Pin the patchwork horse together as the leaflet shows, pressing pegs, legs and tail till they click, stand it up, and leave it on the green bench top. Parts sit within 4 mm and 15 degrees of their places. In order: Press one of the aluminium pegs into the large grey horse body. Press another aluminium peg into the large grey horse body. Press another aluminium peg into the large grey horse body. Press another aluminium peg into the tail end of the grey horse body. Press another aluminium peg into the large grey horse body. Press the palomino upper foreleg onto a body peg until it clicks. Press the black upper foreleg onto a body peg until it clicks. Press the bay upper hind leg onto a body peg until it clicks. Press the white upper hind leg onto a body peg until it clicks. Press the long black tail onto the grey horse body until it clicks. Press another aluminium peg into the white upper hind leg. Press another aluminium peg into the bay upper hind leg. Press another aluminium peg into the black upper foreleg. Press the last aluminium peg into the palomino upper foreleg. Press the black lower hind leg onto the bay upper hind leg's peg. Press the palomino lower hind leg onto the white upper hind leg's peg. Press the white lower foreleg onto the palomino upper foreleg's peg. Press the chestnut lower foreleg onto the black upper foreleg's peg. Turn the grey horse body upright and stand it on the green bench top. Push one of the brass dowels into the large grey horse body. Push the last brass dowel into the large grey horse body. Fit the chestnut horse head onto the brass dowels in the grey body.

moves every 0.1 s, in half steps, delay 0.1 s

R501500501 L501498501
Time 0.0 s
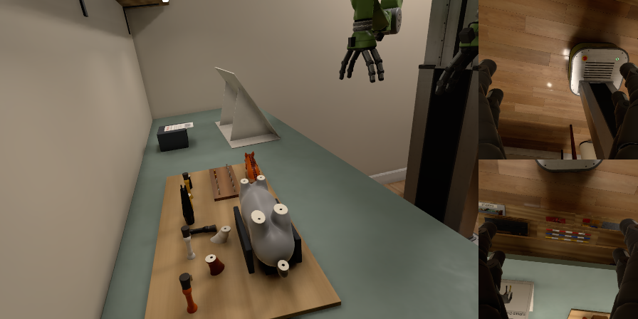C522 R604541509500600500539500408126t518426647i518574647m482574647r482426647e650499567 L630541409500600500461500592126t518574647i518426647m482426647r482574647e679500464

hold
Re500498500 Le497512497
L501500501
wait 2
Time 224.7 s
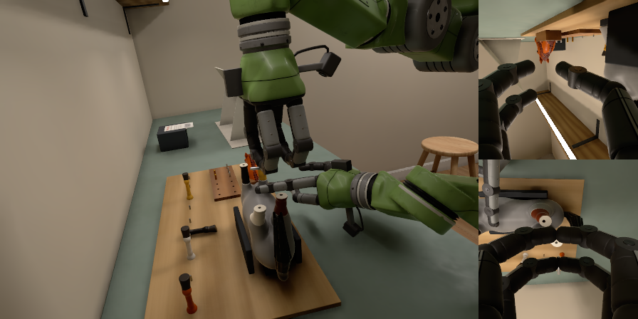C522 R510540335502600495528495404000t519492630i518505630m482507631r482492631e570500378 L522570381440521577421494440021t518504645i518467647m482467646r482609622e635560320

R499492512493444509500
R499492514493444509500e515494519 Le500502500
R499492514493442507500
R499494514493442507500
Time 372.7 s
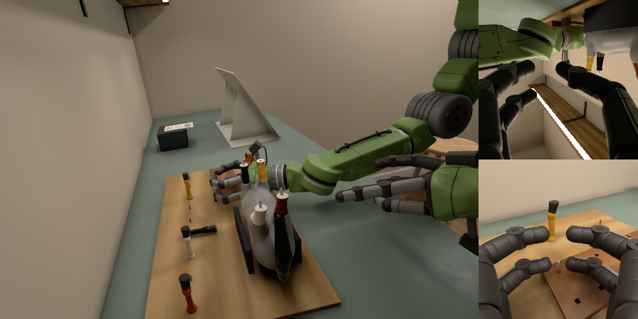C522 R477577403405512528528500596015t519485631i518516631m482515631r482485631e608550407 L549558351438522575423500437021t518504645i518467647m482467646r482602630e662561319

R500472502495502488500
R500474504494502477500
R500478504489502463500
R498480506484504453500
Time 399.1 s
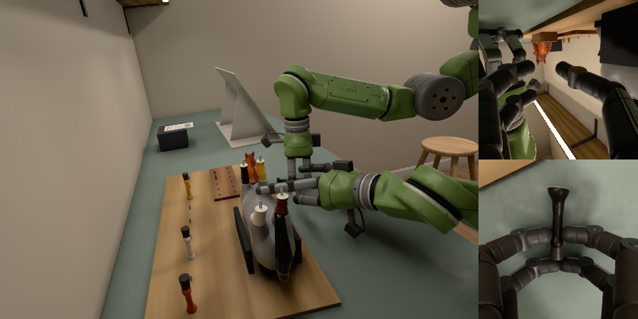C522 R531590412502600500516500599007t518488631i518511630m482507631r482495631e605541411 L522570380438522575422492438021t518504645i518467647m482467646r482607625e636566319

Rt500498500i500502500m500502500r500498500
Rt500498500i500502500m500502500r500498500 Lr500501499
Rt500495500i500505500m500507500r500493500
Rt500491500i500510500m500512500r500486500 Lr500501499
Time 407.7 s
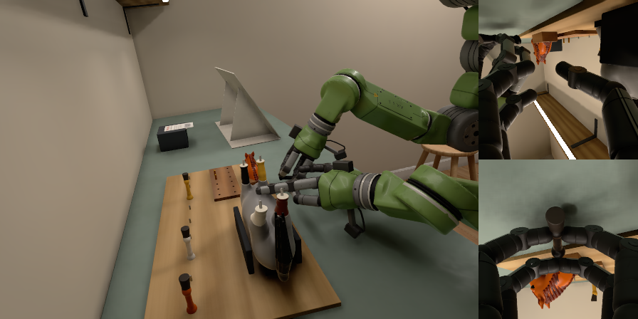C522 R522584414449585513476500403006t518488630i518510630m482506629r482495630e625562410 L522570380438522575422492438021t518504645i518467647m482467646r482607625e636566319

R514476495
R508484497
hold
hold
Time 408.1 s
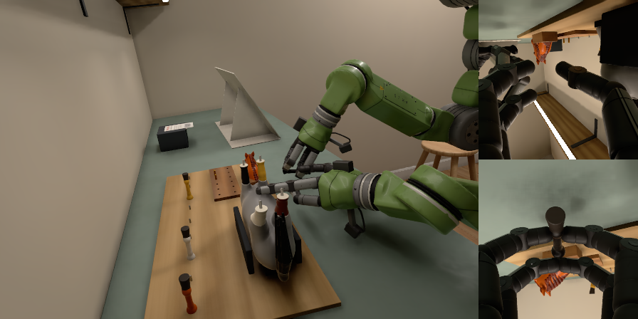C522 R525580413448585513476500403006t518488630i518510630m482506629r482495630e626561411 L522570380438522575422492438021t518504645i518467647m482467646r482607625e636566319

R498482498
R496462496500498500500
R491446489502490496500
R484440479503478492500
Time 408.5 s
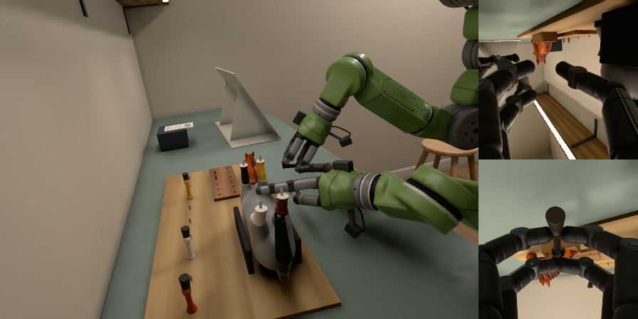C522 R525575413449585512477500403006t518488630i518510630m482506629r482495630e624560410 L522570380438522575422492438021t518504645i518467647m482467646r482607625e636566319

R471440462505460486500
R458444447508444481500
R453446440510436479500
R453448438510434479500t500507496i500489494m500491495r500509494
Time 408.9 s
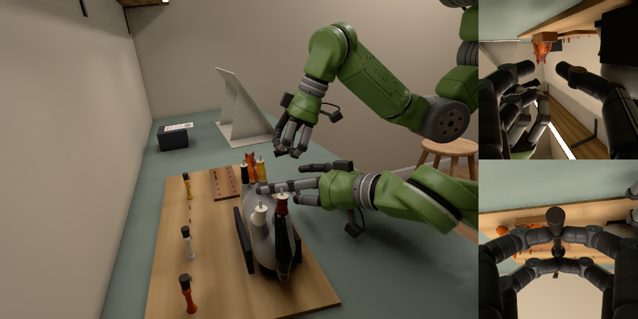C522 R518562404456590500510505401006t518488630i518510630m482506629r482495630e609554409 L522570380438522575422492438021t518504645i518467647m482467646r482607625e636566319

R453448438510434479500t500506496i500490495m500492496r500508495e417414485 Le500500498
R453448438508434479500t500507496i500489494m500491495r500509494e423398484 Le502502498
R455448438508434479500t500508495i500487493m500490494r500511493
R457450438510436479500t500509494i499485491m500488492r500513491
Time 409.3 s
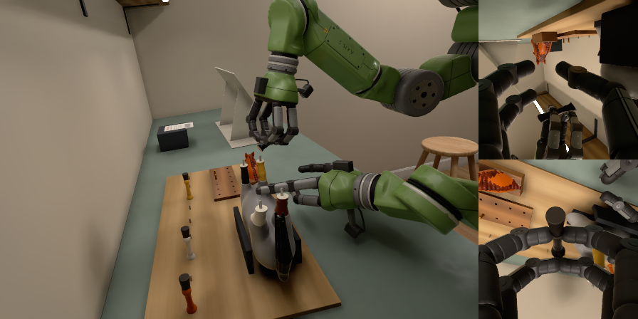C522 R509551390475596490557506418006t518488630i518510630m482506629r482495630e590536406 L522570380438522575422492438021t518504645i518467647m482467646r482607625e636566319

R463458439513436485500t500511493i499484490m500486491r500515490
R473466442517436489500t500512492i499482488m500484489r500516488
R484478445524438498500t500513492i499480487m500483488r500518487
R496490448528440506500
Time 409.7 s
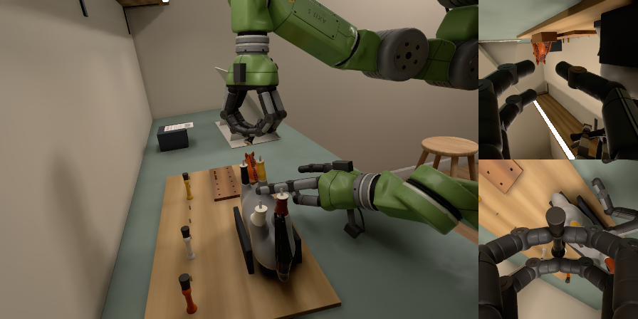C522 R502542378490599493588505453005t518489630i518510630m482506629r482496630e576515400 L522570380437522575422492438021t518504645i518467647m482467646r482607625e636566319

R504498450531440511500
R508500452531440513500
R510502453531442513500
R510504455531442513500e525516468 Le502500500
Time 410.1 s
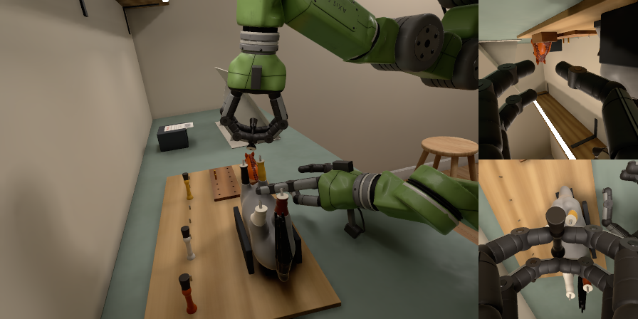C522 R503541367482598510598518499005t518489630i518510630m482506629r482496629e577510392 L522570380438522575422492438021t518504645i518467647m482467646r482607625e636566319

R508502454533442515500e524526470
R508502454533442515500e526530472 Le502506498
R510504455531440513500e530528478 Le502500498
R510502455531440513500e529530482 Le502494498
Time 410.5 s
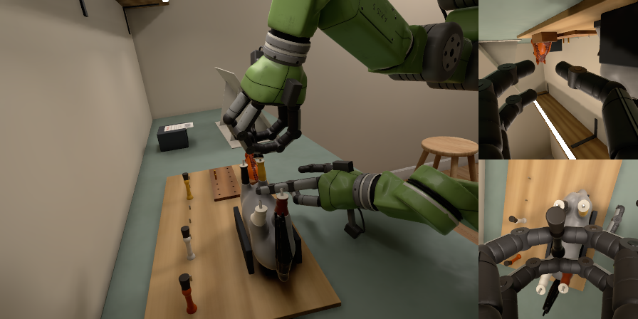C522 R504541358466591522586522546005t518489630i518510630m482506629r482496629e582515385 L522570380438522575422492438021t518504645i518467647m482467646r482607625e636567319

R509502457531442513500e533530487
R509504457533442513500e533528493
R509504457531442513500
R509502457529442512500
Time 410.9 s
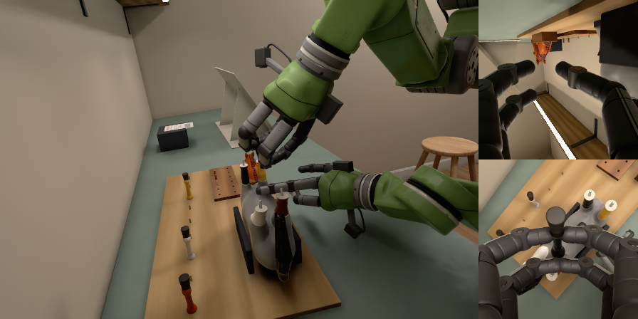C522 R506542348447582524555512582005t518489630i518510630m482506629r482496629e589520382 L522570380438522575422492438021t518504645i518467647m482467646r482607625e636567319

R507502464525452512500
R504504474519464510500
R501508486512478505500t500511493i499483489m500485490r500515489e510520503 Le502498498
R500510494506490502500t500507496i499488494m500490495r500510494e502520500 Le502496498
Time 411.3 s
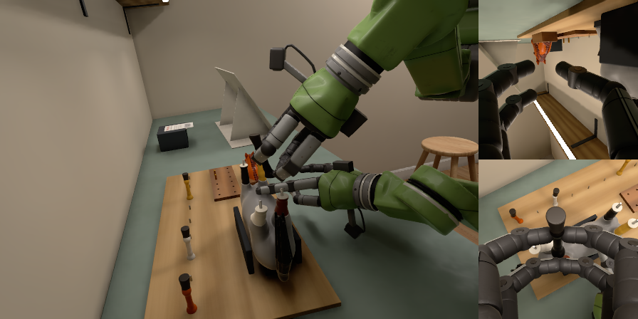C522 R507542341435574518525499597005t518489630i518510630m482506629r482496629e595525383 L522570380438522575422492438021t518504645i518467647m482467646r482607625e636567319

R500510498502496500500t500505497i499491495m500493496r500508495e502512500
R500508500i499491495e502504500
Ri499491495r500508495e502502500
R498502500i499491495
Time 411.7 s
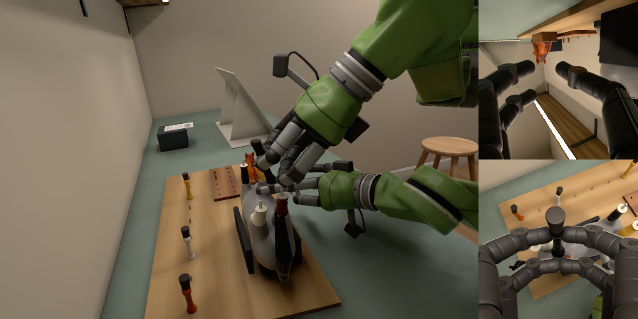C522 R507544341434573517522498597006t518488630i518510631m482506629r482496630e596528383 L522570380438522575422492438021t518504645i518467647m482467646r482607625e636566319

R498502500
hold
Ri499491495
Ri499491495
R500500500i499491495
R504500502500502500500i499491495
R511500507502506500500i499491495
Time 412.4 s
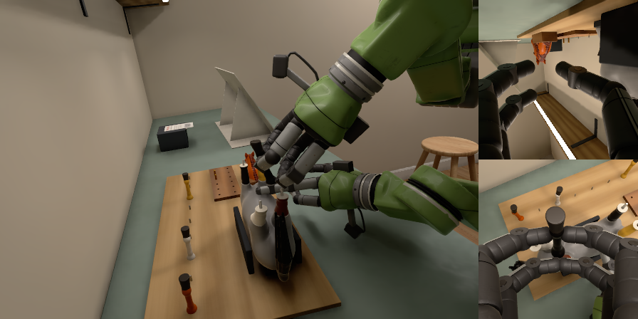C522 R507544341434573517523498597006t518488630i518510631m482507629r482496630e596528383 L522570380438522575422492438021t518504645i518467647m482467646r482607625e636566319

R521500512504512500500i499491495
R523502512506512500500i499491495
R515502507504508500500i499491495
R506502504i499491495
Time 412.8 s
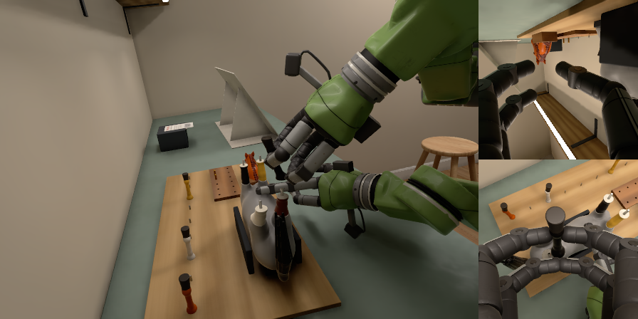C522 R512544343435572524530495595006t518488630i518510631m482507629r482496630e597527383 L522570380438522575422492438021t518504645i518467647m482467646r482607625e636566319

R502500502i498491495
R502500502502502498500i498491495
Ri498491495
Ri498491495
